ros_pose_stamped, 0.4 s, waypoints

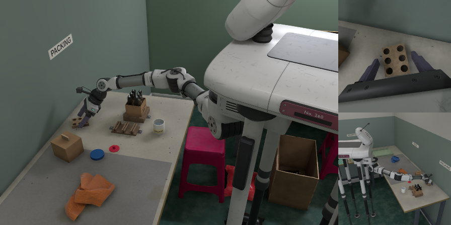R 981 10 23, 42 48 -77, 75 -66 0, 86. Base. Camera -57 791 915, 45 -68 -57, -84 -54 -2
pose: {position: {x: 0.9809, y: 0.0097, z: 0.0230}, orientation: {x: -0.858, y: -0.385, z: -0.309, w: 0.140}}
gripper: {position: 0.0863}
base: {forward: 0.0000, left: 0.0000, turn_left: 0.000}

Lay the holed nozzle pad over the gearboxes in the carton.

pose: {position: {x: 0.9837, y: 0.0127, z: 0.0180}, orientation: {x: -0.859, y: -0.382, z: -0.313, w: 0.137}}
